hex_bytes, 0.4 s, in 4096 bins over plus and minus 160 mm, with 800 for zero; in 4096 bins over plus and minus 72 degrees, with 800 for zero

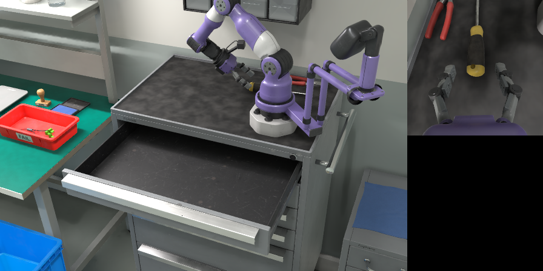R 131 809 1533, 76 65 -7, -19 12 -97, 62. Camera 963, -2 56 83, 100 4 0

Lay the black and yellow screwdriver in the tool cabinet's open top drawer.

7ED80496D7FF7F9801BBC
